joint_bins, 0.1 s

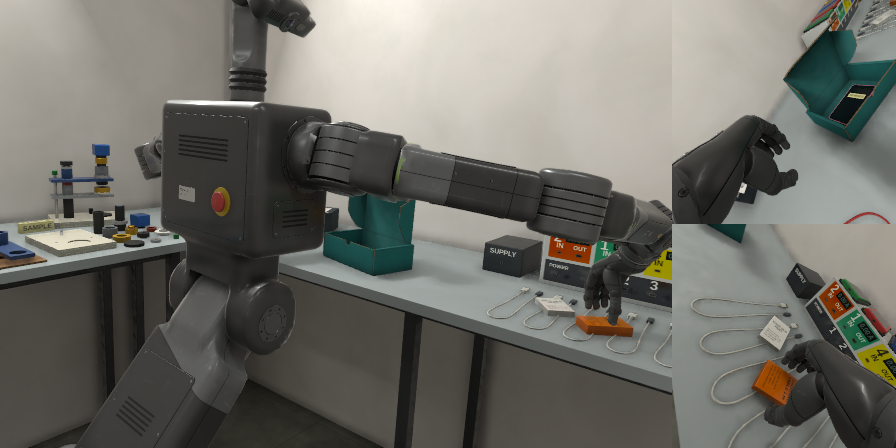R joints 74 68 -81 61 121 -59 -62, 515 -498 48, 0 0 -100, 74 67 0, 71, tips 15 4 125, 21 89 126, 4 90 125, -13 90 121, -27 92 108. L joints 52 70 -36 92 94 -62 -22, 517 384 176, 14 -10 -99, -81 55 -17, 32, tips 15 -23 125, 21 -70 126, 3 -70 125, -13 -70 122, -27 -72 109. Torso joints 306. Base. Camera -603 -760 395, 74 65 -19, 67 -74 5

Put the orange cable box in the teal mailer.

128 127 128 129 127 129 130 189 128 128 128 128 128 128 128 128 128 128 128 128 128 128 128 128 128 128 128 128 128 128 85 128 128 128 128 128 128 128 128 128 128 128 128 128 128 128 128 128 128 128
